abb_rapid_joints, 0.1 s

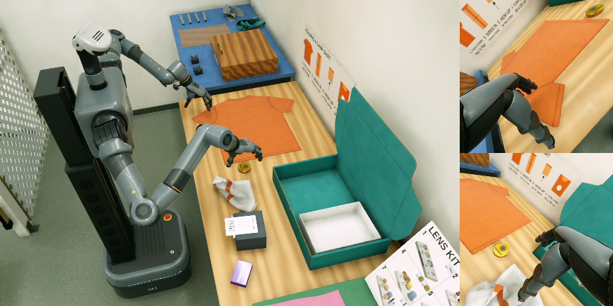R joints 12 57 -6 128 57 -79 27, 530 -254 178, -4 11 -99, 96 27 -1, 96, tips 17 -13 122, 29 106 123, 6 107 125, -18 107 121. L joints -6 93 -20 141 50 -51 49, 425 272 82, -15 3 -99, -96 23 15, 96, tips 17 13 122, 29 -106 123, 6 -107 125, -18 -107 121. Torso joints 635. Base. Camera 311 -1286 1214, 12 72 -69, 97 -22 -6
T_ROB_R: MoveAbsJ [12.1,57.0,-5.9,127.8,57.5,-78.6,26.8], vmax, fine, tool0;
T_ROB_R: g_MoveTo 96.0;
T_ROB_R: Set_thumb [16.8,-12.7,121.9];
T_ROB_R: Set_index [29.1,106.0,123.5];
T_ROB_R: Set_middle [5.6,107.0,124.6];
T_ROB_R: Set_ring [-18.0,106.8,121.1];
T_ROB_L: MoveAbsJ [-6.0,93.1,-19.5,141.3,49.7,-51.0,49.4], vmax, fine, tool0;
T_ROB_L: g_MoveTo 96.0;
T_ROB_L: Set_thumb [16.9,12.7,121.9];
T_ROB_L: Set_index [29.1,-106.0,123.5];
T_ROB_L: Set_middle [5.6,-106.9,124.6];
T_ROB_L: Set_ring [-18.0,-107.0,121.0];
Set_torso [635.2];
Set_base [0.0,0.0,0.0];

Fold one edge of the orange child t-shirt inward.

T_ROB_R: MoveAbsJ [17.9,56.4,-18.2,127.2,52.5,-74.3,29.7], vmax, fine, tool0;
T_ROB_R: Set_index [29.1,105.9,123.5];
T_ROB_L: MoveAbsJ [-5.9,92.9,-19.7,141.2,49.5,-51.0,49.3], vmax, fine, tool0;
T_ROB_L: Set_thumb [16.8,12.6,122.0];
Set_torso [636.5];
Set_base [-0.2,0.0,0.0];
